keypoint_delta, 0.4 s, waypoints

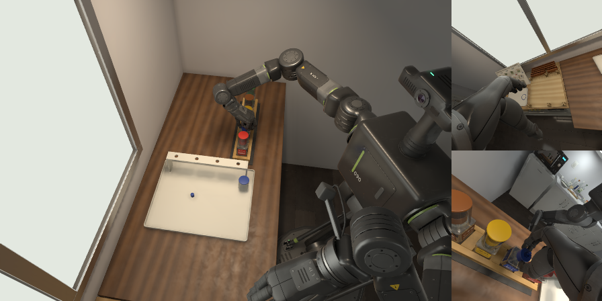R 89 1031 942, 0 100 0, 99 0 -17, 26, tips 14 26 124, 24 67 125, 7 67 125, -10 40 62, -21 39 56. L 104 594 139, 0 100 0, 96 0 28, 96, tips 15 12 123, 21 -106 124, 4 -106 125, -13 -107 122, -28 -104 102. Base. Camera 1154, 0 79 61, 100 0 0

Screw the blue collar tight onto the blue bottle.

R500499501530500517470501482t502515496i499493498m499492497r500500496l500501497 L501500500499500501499499501 B500500500
